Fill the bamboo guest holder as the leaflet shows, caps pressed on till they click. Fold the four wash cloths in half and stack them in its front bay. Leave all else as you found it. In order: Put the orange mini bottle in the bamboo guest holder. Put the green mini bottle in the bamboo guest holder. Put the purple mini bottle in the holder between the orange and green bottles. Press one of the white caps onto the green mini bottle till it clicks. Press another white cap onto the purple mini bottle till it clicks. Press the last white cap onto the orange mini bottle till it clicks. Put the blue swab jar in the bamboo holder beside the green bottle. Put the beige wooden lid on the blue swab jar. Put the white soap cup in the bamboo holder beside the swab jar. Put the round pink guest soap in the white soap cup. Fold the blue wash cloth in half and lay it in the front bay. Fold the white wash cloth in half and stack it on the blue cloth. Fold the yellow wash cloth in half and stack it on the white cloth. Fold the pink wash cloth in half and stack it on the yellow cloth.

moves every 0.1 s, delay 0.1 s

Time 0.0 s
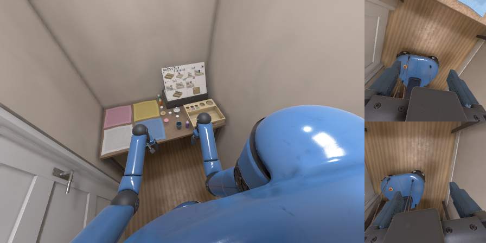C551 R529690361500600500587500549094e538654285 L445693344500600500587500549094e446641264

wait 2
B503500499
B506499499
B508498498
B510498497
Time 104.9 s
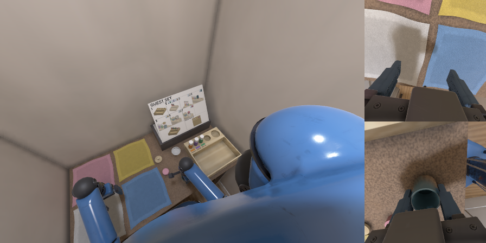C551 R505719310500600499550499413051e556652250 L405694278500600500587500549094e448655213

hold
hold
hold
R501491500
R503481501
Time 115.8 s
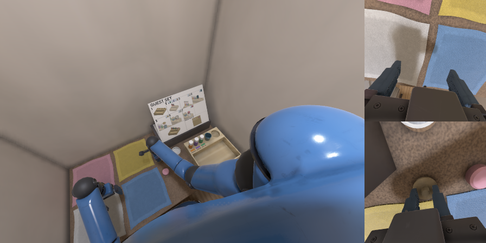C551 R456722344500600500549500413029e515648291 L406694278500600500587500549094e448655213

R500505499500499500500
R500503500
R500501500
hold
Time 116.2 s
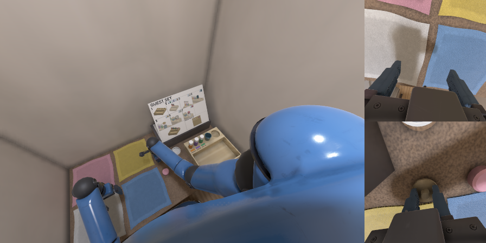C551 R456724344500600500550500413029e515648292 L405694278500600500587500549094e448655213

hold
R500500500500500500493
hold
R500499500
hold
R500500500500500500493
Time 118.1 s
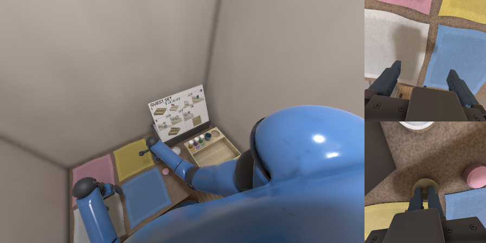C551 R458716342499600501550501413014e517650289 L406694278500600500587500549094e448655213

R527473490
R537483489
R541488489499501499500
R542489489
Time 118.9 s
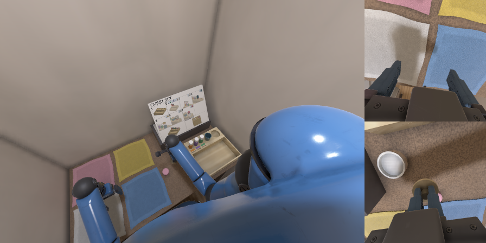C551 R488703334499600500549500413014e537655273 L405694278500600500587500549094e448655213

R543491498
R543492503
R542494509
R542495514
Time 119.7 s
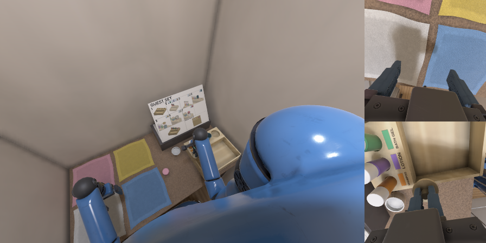C551 R525697342499600500549500413014e541655265 L405694278500600500587500549094e448655213

R539497521
R540496522
R540497522
R538497523
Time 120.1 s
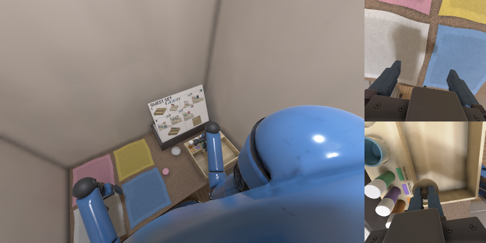C551 R544695352499600500549500413014e541655275 L405694278500600500587500549094e448655213

R534496527
R527496532
R510498537
R495499540
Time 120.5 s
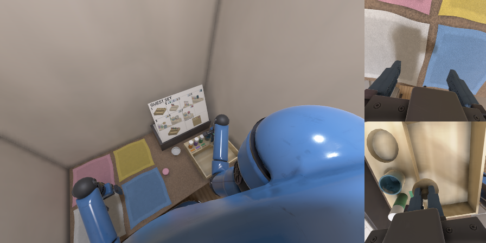C551 R555694364500600499549500413014e543654285 L405694278500600500587500549094e448655213

R486498537501500500500
R485499529
R489503519
R494506510
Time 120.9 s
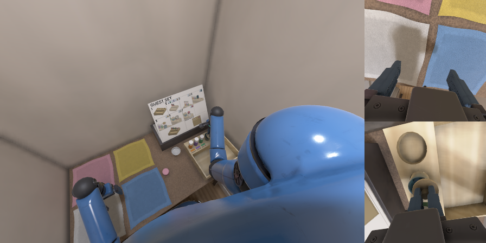C551 R550695379500600500549500413014e543649300 L406694278500600500587500549094e448655213

R497504504
hold
hold
hold
R500500500
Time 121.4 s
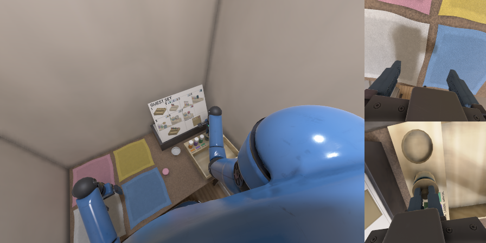C551 R549696380500600500549500413014e543649301 L405694278500600500587500549094e448655213

R500502500
R501503500
R501504500
R500505500
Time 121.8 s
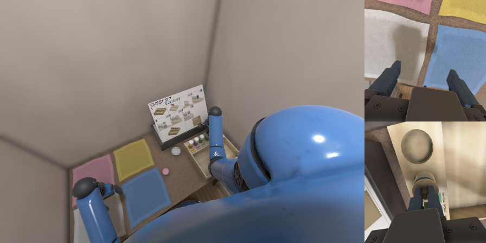C551 R549697380500600500549500413014e543649301 L405694278500600500587500549094e448655213

R500504499
R500504499
R500504500
R500504500
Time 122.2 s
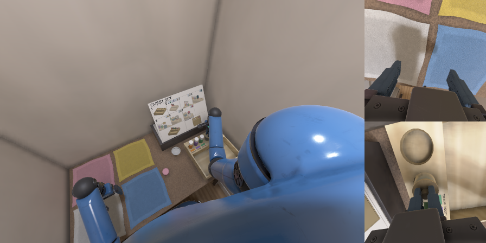C551 R549699380500600500549500413014e543649301 L406694278500600500587500549094e448655213

R500506499
R500500500
hold
hold
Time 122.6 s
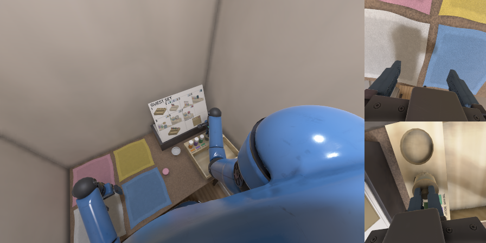C551 R549699380500600501549501413014e543649301 L406694278500600500587500549094e448655214

hold
hold
hold
R501501499
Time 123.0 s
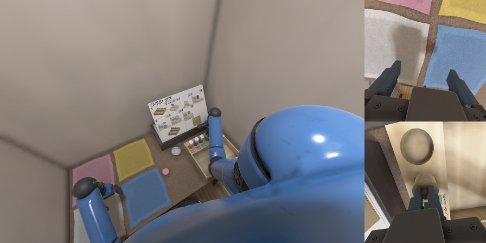C551 R549699380500600500549500413014e543649301 L406694278500600500587500549094e448655213

R501504499
R500506499
R500508499
hold
hold
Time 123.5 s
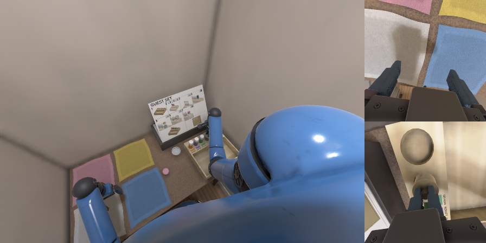C551 R549699381500600501549501413014e543649302 L406694278500600500587500549094e448655214

R501509499
hold
R500508499
R500508499
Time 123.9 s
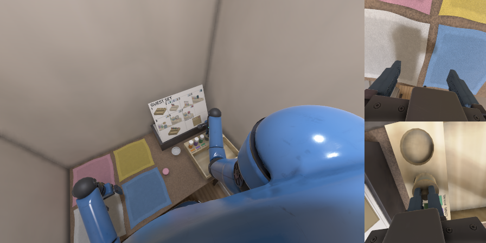C551 R549700381500600501549501413014e543649301 L406694278500600500587500549094e448655214

hold
hold
R500509499
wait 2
R501506499
R501503499
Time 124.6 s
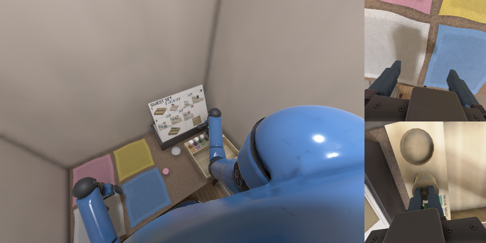C551 R549700381500600501549501413014e543649302 L406694278500600500587500549094e448655214

R500502499
R500500499499500500518
hold
hold
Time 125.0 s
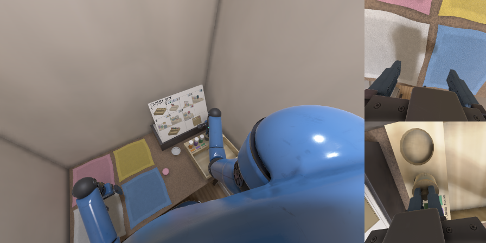C551 R549699380500600500549500413014e543649301 L405694278500600500587500549094e448655213

hold
hold
hold
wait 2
R500492501
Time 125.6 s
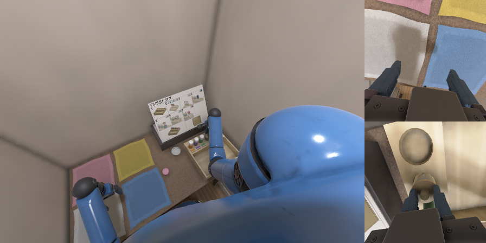C551 R549700380500600500549500413032e543649301 L405694278500600500587500549094e448655213

R501484498500500500504
R504482487
R507485475500499500510
R508492465
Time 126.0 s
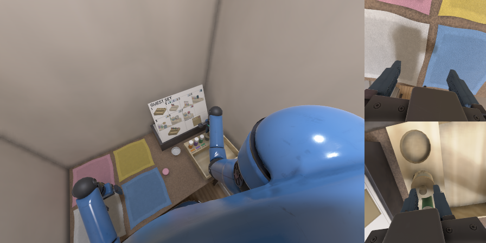C551 R550694377500600500549500413032e543650299 L405694278500600500587500549094e448655213

R506499460500500500506
R496503460
R484504464500500500505
R473504470
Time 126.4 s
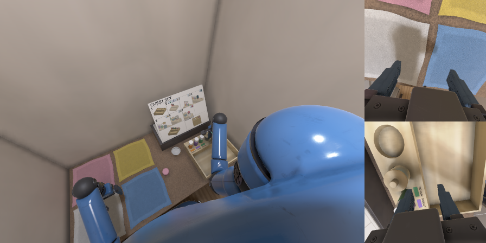C551 R551692361500600501550501413048e542654284 L405694278500600500587500549094e448655213

R466504476499500500504
R463503479
R462503479500500500505
R463503479
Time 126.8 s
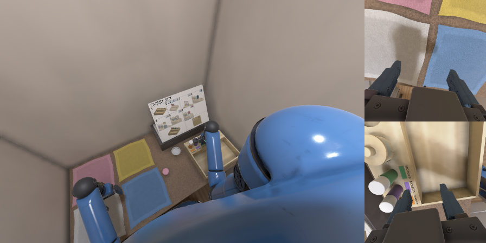C551 R535694348500600501550500413062e541655270 L406694278500600500587500549094e448655213

R463503479500500501505
R462504481
R460505486499500500505
R459507495
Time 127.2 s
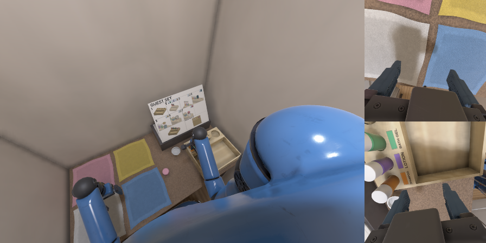C551 R518696340501600501550500413072e542655266 L405694278500600500587500549094e448655213

R460509505500500501504
R463511516
R466512525500500501504
R470511530
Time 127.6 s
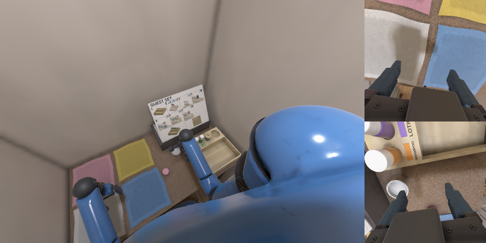C551 R503699342501600500550500413076e539655272 L405694278500600500587500549094e448655213

R472511530
R477514526
R484517519
R491516511
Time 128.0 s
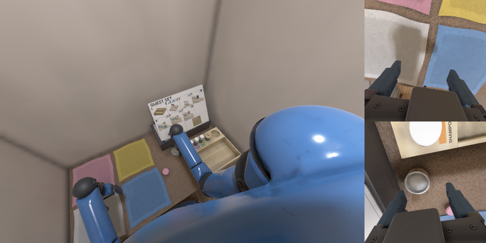C551 R491705354501600500550500413080e531653285 L406694278500600500587500549094e448655213

R496514505
R499508502
hold
hold
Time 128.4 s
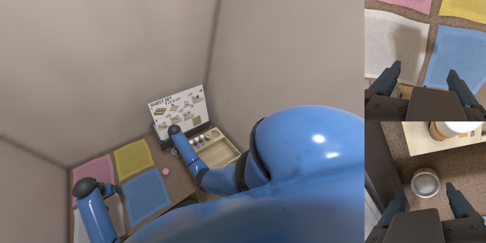C551 R488711357500600500550500413080e529652289 L405694278500600500587500549094e448655213

hold
R500502500
R500505500
R500506499
R500505499
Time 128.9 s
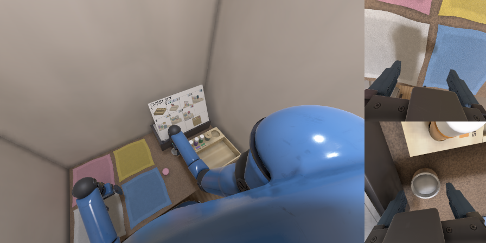C551 R488713357500600500550500413080e529652288 L406694278500600500587500549094e448655213

R501505500
R501505500
R500505500
R500505500
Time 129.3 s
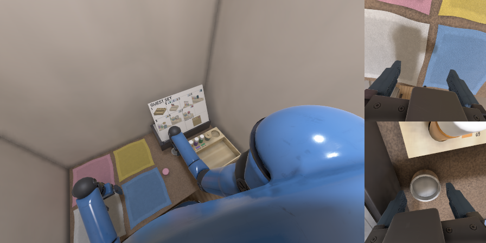C551 R488715357500600500550500413080e529652288 L405694278500600500587500549094e448655213

R500505500
R500505500
R500505500
R500505500
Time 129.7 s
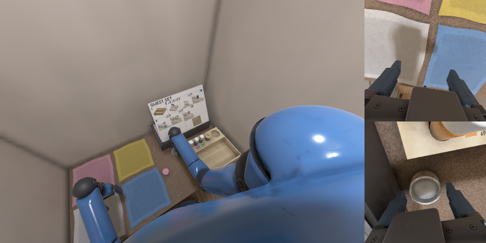C551 R488717357500600500550500413080e529652289 L405694278500600500587500549094e448655213

R500506499
R500506499
R500505500
R500504500500501500500
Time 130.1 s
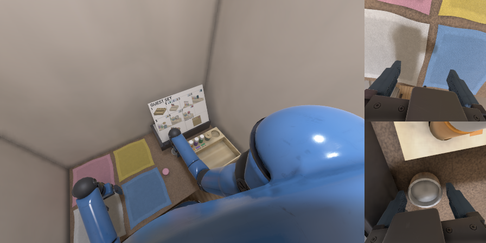C551 R488720357500600500550500413080e529652289 L405694278500600500587500549094e448655213

hold
R500501500
hold
hold
